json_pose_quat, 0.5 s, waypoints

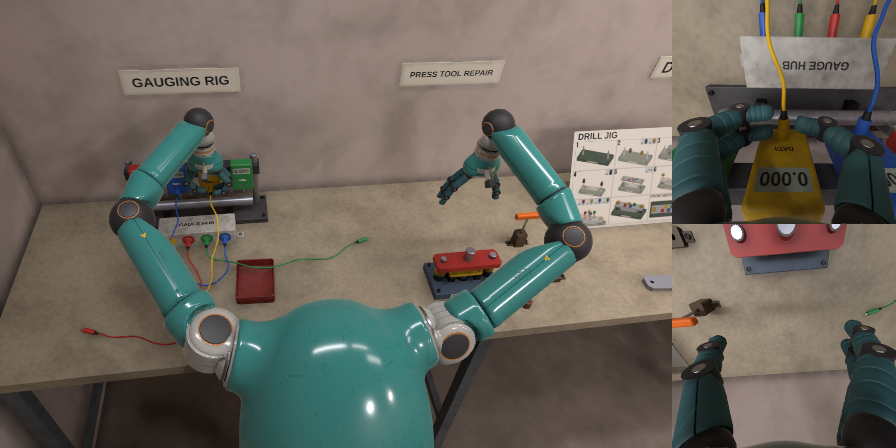R 445 -425 1065, 9 1 -100, 3 100 2, 126, tips 0 -75 146, 12 74 147, -12 74 147. L 621 253 981, 3 0 -100, 4 100 0, 20, tips 0 19 129, 12 -18 130, -12 -18 130. Base. Camera -477 125 1923, 70 -15 -70, -16 -99 5
{"right": {"position": [0.445, -0.425, 1.065], "rotation": [0.047, 0.013, 0.999, 0.007], "gripper": 0.126, "thumb": [0.000, -0.075, 0.146], "index": [0.012, 0.074, 0.147], "middle": [-0.012, 0.074, 0.147]}, "left": {"position": [0.621, 0.253, 0.981], "rotation": [0.015, 0.021, 1.000, 0.001], "gripper": 0.020, "thumb": [0.000, 0.019, 0.129], "index": [0.012, -0.018, 0.130], "middle": [-0.012, -0.018, 0.130]}, "base": [0.000, 0.000, 0.000]}

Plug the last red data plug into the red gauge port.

{"left": {"position": [0.523, 0.260, 1.019], "rotation": [0.012, -0.088, 0.996, -0.002]}}
